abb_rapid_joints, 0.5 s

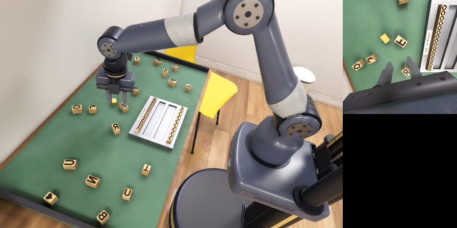R joints -6 49 65 0 66 79, 606 62 85, -1 0 -100, -96 -30 1, 38. Torso joints 516. Base. Camera 351 536 627, 9 -68 -73, -94 -29 15
MoveAbsJ [-6.4,49.0,64.9,0.2,66.4,79.1], vmax, fine, tool0;
g_MoveTo 38.1;
Set_torso [515.6];
Set_base [0.0,0.0,0.0];

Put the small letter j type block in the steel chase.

MoveAbsJ [-6.5,66.2,36.7,0.2,77.3,71.3], vmax, fine, tool0;
